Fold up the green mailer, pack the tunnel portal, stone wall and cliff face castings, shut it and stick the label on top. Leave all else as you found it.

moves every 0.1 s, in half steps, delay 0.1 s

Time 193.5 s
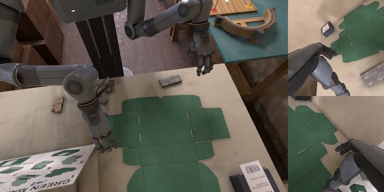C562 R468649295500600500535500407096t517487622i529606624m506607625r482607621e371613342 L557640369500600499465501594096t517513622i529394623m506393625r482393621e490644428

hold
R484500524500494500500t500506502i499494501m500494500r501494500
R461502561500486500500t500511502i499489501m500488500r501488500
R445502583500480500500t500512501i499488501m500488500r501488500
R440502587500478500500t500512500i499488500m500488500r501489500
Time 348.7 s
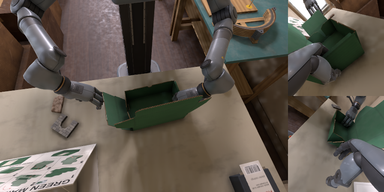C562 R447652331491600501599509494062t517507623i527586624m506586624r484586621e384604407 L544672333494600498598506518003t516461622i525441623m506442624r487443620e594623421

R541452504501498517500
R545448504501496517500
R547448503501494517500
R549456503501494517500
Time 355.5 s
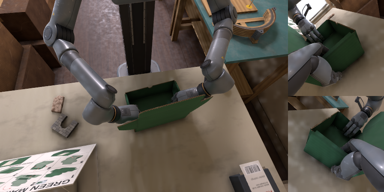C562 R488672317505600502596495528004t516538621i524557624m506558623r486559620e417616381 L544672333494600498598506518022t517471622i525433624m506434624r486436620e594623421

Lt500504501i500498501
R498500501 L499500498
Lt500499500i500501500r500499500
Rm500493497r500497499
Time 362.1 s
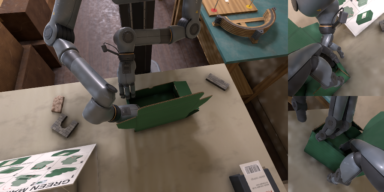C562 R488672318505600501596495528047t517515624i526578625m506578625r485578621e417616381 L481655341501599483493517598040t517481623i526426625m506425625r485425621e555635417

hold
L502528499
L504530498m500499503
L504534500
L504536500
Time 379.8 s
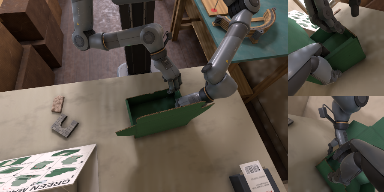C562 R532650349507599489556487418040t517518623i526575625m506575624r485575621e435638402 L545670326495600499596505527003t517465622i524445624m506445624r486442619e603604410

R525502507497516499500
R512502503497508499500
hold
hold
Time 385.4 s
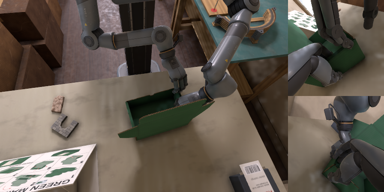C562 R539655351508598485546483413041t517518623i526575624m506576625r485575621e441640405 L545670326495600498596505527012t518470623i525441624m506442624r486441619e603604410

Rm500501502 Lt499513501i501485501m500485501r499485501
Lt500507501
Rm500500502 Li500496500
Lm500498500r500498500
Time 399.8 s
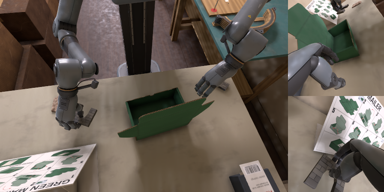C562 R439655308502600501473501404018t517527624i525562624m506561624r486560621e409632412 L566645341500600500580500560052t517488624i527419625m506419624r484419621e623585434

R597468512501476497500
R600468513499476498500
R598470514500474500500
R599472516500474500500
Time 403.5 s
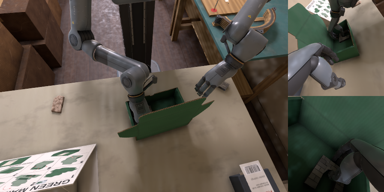C562 R503672314500600500530500405032t517521624i526570625m506569624r485569621e430635399 L566645341500600500580500560052t517488624i527419625m506419624r484419621e623585434

hold
hold
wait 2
R500488500
R500464500
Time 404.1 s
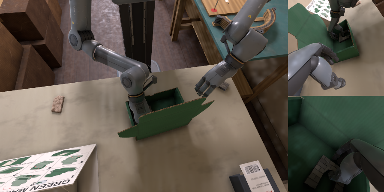C562 R503672314500600501530500405033t517522624i526571625m506571624r485571621e430635399 L566645341500600500580500560052t517488624i527419625m506419624r484419621e623585434

R499436503e493490484
R498416505e493486479
R497416508e497488479
R498430510e500490485
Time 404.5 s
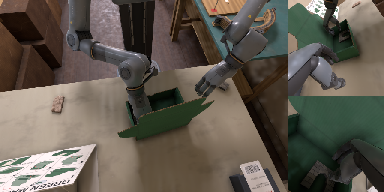C562 R503657314501600500530500405033t517522624i526571625m506571624r485571621e429633396 L566645341500600500580500560052t517488624i527419625m506419624r484419621e623585434

R498456510
R498480505
hold
R500500500
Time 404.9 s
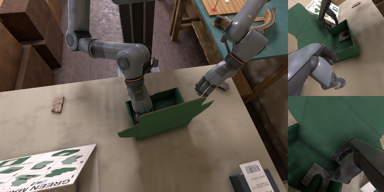C562 R502649316500600500530500405033t517522624i526571625m506571624r485571621e429632394 L566645341500600500580500560052t517488624i527419625m506419624r484419621e623585434

hold
R478496505500492500500t500495500i501506500m500506500r499506500 L515508515500496500500t500505500i500495500m500495500r500495500
R438488514500476500500t500489500i501511500m500511500r499511500 L547520543500488500500t500510500i501490500m500490500r499490500
R409486522499466498500t500484500i501515500m500516500r499514501 L567528564500484500500
R399488524501462497500t500484500i501516500m500516500r499516500 L571530572500482500500
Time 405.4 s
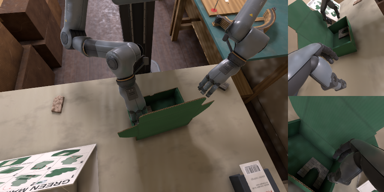C562 R494648318501600500541500409048t517515624i526579625m506579625r485579621e423631396 L573648346500600500576500565066t517494624i527412625m506412625r484412621e624583440

R399496523502462499500t500489500r499511500 L572532569500482500500
R401504519503462501500 L572534565502482499500e502438554
R401510519503462501500 L567532558502484499500
R400512520503464501500 L557526549500488500500
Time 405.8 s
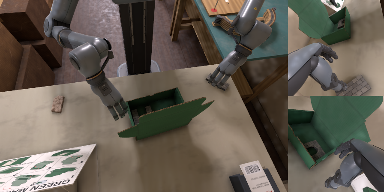C562 R472648323501600501565500424075t517501624i528592625m506592624r483592621e404627406 L589655361500600500567500575072t517497624i528409625m506409624r483409621e626571455

R400514520503464501500 L537516534500492500500
R400516520501464502500 L515506515
R401518519500464500500e463476536
R401518519500464500500e472480530
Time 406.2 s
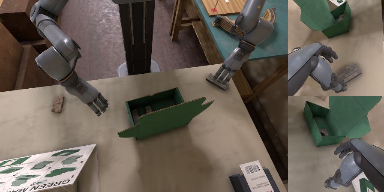C562 R446651328500600501585500448075t517501624i528592625m506593624r483593621e390618418 L596658367500600499563500578072t517498624i528409625m506409624r483409621e626564460

R400516522501466502500e475478524
R400514522501466502500e479478518
R400514522500466500500
R400514520500466500500
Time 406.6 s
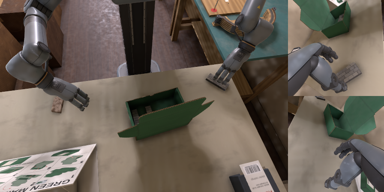C562 R427654332500600500595500469075t517501624i528592625m506593624r483593621e386614422 L596658367500600500563500578072t517498624i528409625m506409624r483409621e626564460

R398514521500466500500
R397514519500464500500
R411512517501470502500
R439508511501480502500
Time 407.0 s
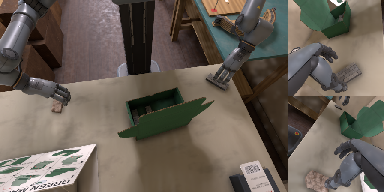C562 R405658337501600500600499494075t517501624i528592625m506593624r483593621e383610422 L596658367500600500563500578072t517498624i528409625m506409624r483409621e626564460

R467506506501488502500
hold
R498500501
hold
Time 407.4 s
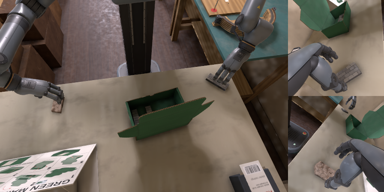C562 R399659338501600500600499502075t517501624i528592625m506593624r483593621e382608421 L596658367500600500563500578072t517498624i528409625m506409624r483409621e626564460

hold
L499528498500502500500
L498556496
L498562496501502502500
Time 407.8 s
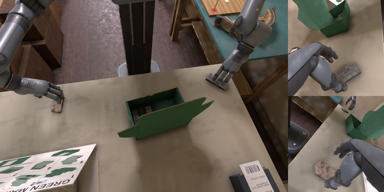C562 R398659338500600500600500502075t517501624i528592625m506593624r483593621e382608421 L596662367500600500564500577072t517498624i528409625m506409624r483409621e626566459

L499552498
L501538502
L499522503
L498510501
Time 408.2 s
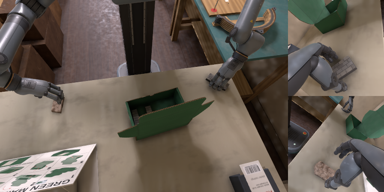C562 R399659338500600500600500502075t517501624i528592625m506593624r483593621e382608421 L596672366499600500564500577072t517498624i528409625m506409624r483409621e626576457

hold
hold
L502504499
L502508499
Lm500499501
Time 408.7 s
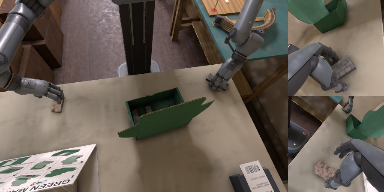C562 R398659338500600500600500502075t517501624i528592625m506593624r483593621e382608421 L595673366499600500564501577072t517498624i528409625m506410624r483409621e626577457

Lm500498501
L503508501
R502500499
Lt500498500i500503500m500502501r500503500
L503504501t500493500i499508500m500509501r501509500
L503502501t500489500i499512500m500512500r501512500
L503502501t500489500i499512500m500512500r501512500
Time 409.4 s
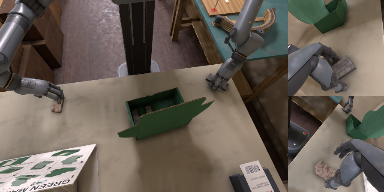C562 R398659338500600500600500502075t517501624i528592625m506593624r483593621e382608421 L595673366499600499564501577067t517496624i527413625m506411625r484413621e626577457

L502502504t500490500i499512500m500512500r501512500
Lt500490500i499512500m500512500r501512500
Lt500490500m500512500r501511500
Lt500499500i500501500m500499500r500501500
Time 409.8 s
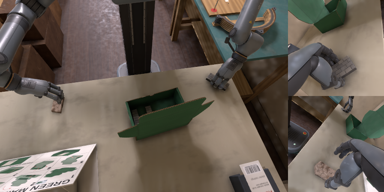C562 R399659338500600500600500502075t517501624i528592625m506593624r483593621e382608421 L596673367499600500564500577042t517486624i526428625m506427625r485428621e626577457

Lt500492499i500502499m500498499r500501499
Lt501484497i500505498m500499499r500502499
Lt501483497i499507498m500503499r500502500
Lt501482497i499511498m500506499
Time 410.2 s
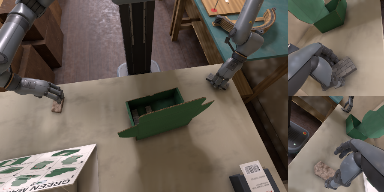C562 R399659338500600500600500502075t517501624i528592625m506593624r483593621e382608421 L596673367500600500564500577041t517485624i526428625m506428624r485430621e626577457

hold
Lr500503499
hold
L499502498
L500498500
L500486500
L500468500
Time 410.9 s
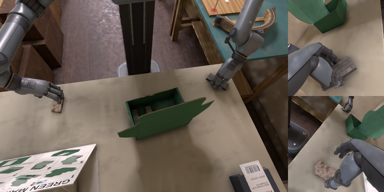C562 R399659338500600500600500502075t517501624i528592625m506593624r483593621e382608421 L595673367499600500564500577039t517484624i526429625m506429625r485430621e626576457

L500448500
L500438500
L500458500
hold
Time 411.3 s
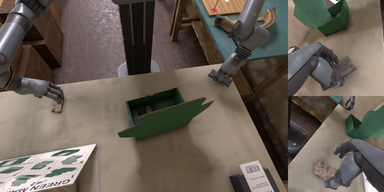C562 R399659338500600500600500502075t517501624i528592625m506593624r483593621e382608421 L595663367499600500564500577039t517484624i526429625m506429625r485430621e626569459

hold
L502500499
hold
hold
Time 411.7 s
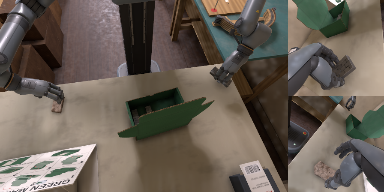C562 R399659338500600500600500502075t517501624i528592625m506593624r483593621e382608421 L596661367499600500564500577039t516484624i526429625m506429625r486432620e626568459

L500524500
L500548500
L500552500
L500538500
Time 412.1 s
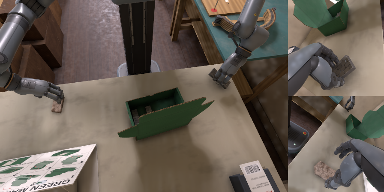C562 R398659338500600500600500502075t517501624i528592625m506593624r483593621e382608421 L595667367499600500564500577039t516484624i526429625m506429625r486432620e626572458

L498522501
L500512500
hold
hold
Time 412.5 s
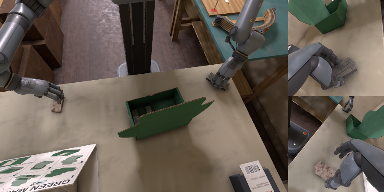C562 R398659338500600500600500502075t517501624i528592625m506593624r483593621e382608421 L595671366500600499564501577038t516484624i526430625m506429624r486432620e626576458

L500508500502500499500t501487498i500507498m500504499
Lt500496500i500502500m500501500
R500500500 Lt500501500i500499500m500499500r500499500
Li500498500m500498500r500498500
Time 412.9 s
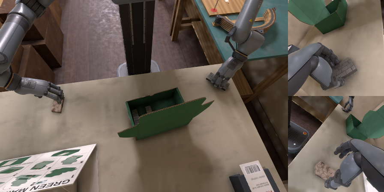C562 R398659338500600500600500502075t517501624i528592625m506593624r483593621e382608421 L595671366500600499564501577039t516485624i526430625m506429624r486432620e626576458

Lt500501500i500498500m500497500r500497500
Lt500501500i500497500m500497500r500495501
R501500497 L501506502t500504500i501493500m500493500r499491502
Lt500509499i501487500m500488500r498483501
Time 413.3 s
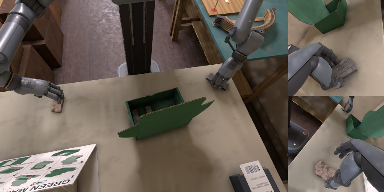C562 R398659338500600500600500502075t517501624i528592625m506593624r483593621e382608421 L595672366500600500564500577044t516488624i526427625m506426624r485430620e626577457

Li501488500m500489500r499484500
Lt500503500m500493500r499490500
Lr500497500
hold
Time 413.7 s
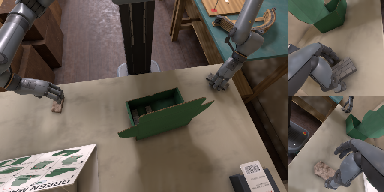C562 R398659338500600500600500502075t517501624i528592625m506593624r483593621e382608421 L595673366500600500564500577065t516495623i527414625m506414624r484413621e626577457

L502500499
hold
hold
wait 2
L500502500
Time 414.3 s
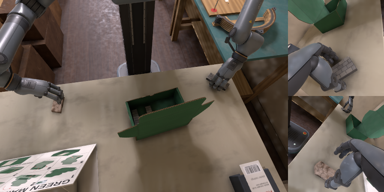C562 R398659338500600500600500502075t517501624i528592625m506593624r483593621e382608421 L596673366500600500564500577064t516494624i527413625m506413624r484412621e626577457

L500504500
L500504500
hold
hold
L501504502t500494500i499505500m500506500r501506500
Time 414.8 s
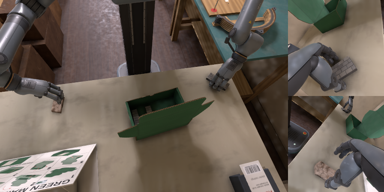C562 R398659338500600500600500502075t517501624i528592625m506593624r483593621e382608421 L596673366500600500564500577064t516494624i527413625m506413624r484412621e626577457

L501506502t500488500i499511500m500511500r501511500
L501506502t500488500i499512500m500512500r501512500
Lt501489500i499512500m500512500r501512500
Lt501490500i499512500m500512500r501512500
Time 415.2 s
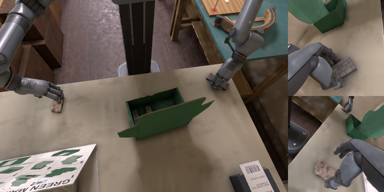C562 R398659338500600500600500502075t517501624i528592625m506593624r483593621e382608421 L596673366500600500564500577046t516486624i526423625m506424624r485424621e626577457

Lt501494500i499511500m500507500r501507500
Lt501494499i500502499m500499499r500501500
Lt500486498i500504498m500499499r500502499
Lt501479496i500507497m500501498
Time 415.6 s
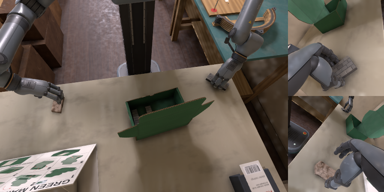C562 R398659338500600500600500502075t517501624i528592625m506593624r483593621e382608421 L595673366500600500564500577041t517486624i526428625m506428625r485430621e626577457

Lt500481497m500503499
Lt500480496i499511498m500507499
Lr500503499
Lm500506499
hold
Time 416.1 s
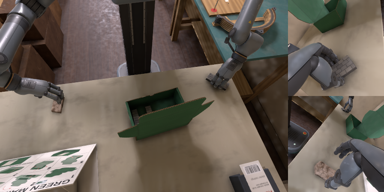C562 R398659338500600500600500502075t517501624i528592625m506593624r483593621e382608421 L596673366500600500564500577039t517484624i526428624m506429624r485429621e626577457

L500506500
R500500500
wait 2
L500492500
L500476500
R502500499 L500448500
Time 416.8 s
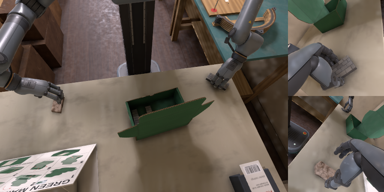C562 R398659338500600500600500502075t517501624i528592625m506593624r483593621e382608421 L595673367500600500564500577039t516484623i526428625m506429624r485429621e626577457

L500432500
L498452501
L500482500
hold
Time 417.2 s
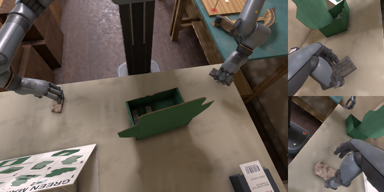C562 R398659338500600500600500502075t517501624i528592625m506593624r483593621e382608421 L595662367500600500564500577039t516484623i526428625m506428625r485429621e626568459

hold
hold
hold
L463486479500510500500e502514484
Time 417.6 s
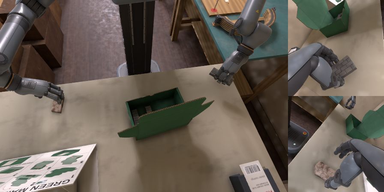C562 R399659338500600500600500502075t517501624i528592625m506593624r483593621e382608421 L596661366500600500564500577039t516484623i526428625m506428625r485429621e626568459

L427474458500520500500e504534463
L413468446502524499500
R497500499 L414466444502522499500
L415466446500520500500
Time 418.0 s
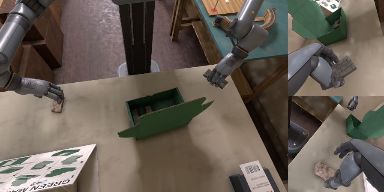C562 R399659338500600500600500502075t517501624i528592625m506593624r483593621e382608421 L583657359500600501573499569039t516484623i526429625m506428625r485429621e626575452

L418466448499520503500
L418468448499520503500
R502500499 L418468447498520501500
L417472445496520502500
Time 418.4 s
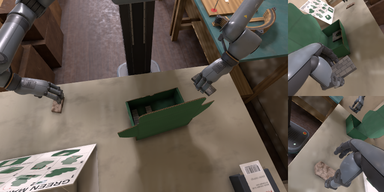C562 R398659338500600500600500502075t517501624i528592625m506593624r483593621e382608421 L562649346500600501584500555039t516484623i526429625m506428625r485429621e622588433

L417476445496520502500
L415484446496520502500e453522413
L414496444498520501500e448516416
L413512442498518501500
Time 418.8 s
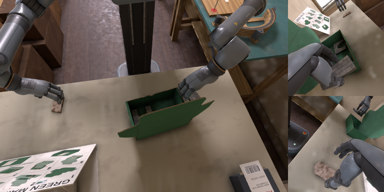C562 R399659338500600500600500502075t517501624i528592625m506593624r483593621e382608421 L546645335499600500590501543039t516484623i526429625m506428625r485429621e615592420

L419524444499518498500
L446522461499512498500
L475512483
L496504495498500501500
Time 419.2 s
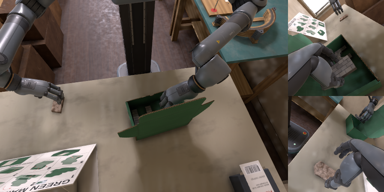C562 R398659338500600500600500501075t517501624i528592625m506593624r483593621e382608421 L529649323500600500595500531039t516484623i526429625m506428625r485429621e600597403

L503500501
hold
L500500500500500500500
L499504498
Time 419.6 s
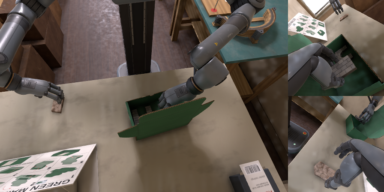C562 R399659338500600500600500502075t517501624i528592625m506593624r483593621e382608421 L529649323500600500595500531039t516484623i526429625m506428625r485429621e600597403

L499524498
L499548498
L499566498
R498500501 L499572498
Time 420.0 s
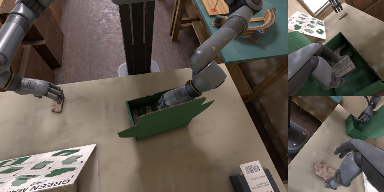C562 R399659338500600500600500502075t517501624i528592625m506593624r483593621e382608421 L528655323500600500595500531039t516484623i526429625m506428625r485429621e599599403

L498566501
L499554503500500500500
L501534502
L500520500
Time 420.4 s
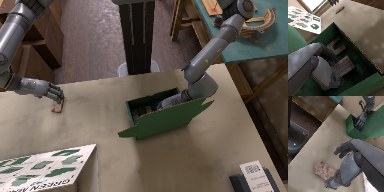C562 R398659338500600500600500502075t517501624i528592625m506593624r483593621e382608421 L528669323500600500595500531039t516484623i526429625m506428625r485429621e595605403

hold
R502500499 L500502500
hold
hold
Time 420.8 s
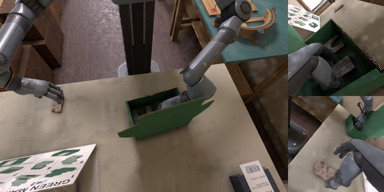C562 R399659338500600500600500502075t517501624i528592625m506593624r483593621e382608421 L528672322500600500595500531039t516484623i526429625m506428625r485429621e594606403

Lt501485498i500507499m500505499r500502500
Lt500495500i500502500m500502500r500501500
Lt500501500i500499500m500499500r500499500
Lt500501500i500499500m500499500r500499500
Lt500501500i500498500m500498500r500498500
Lt500502500i500498500m500497500r500497500
Lt500505500i501493500m500493500r499493500
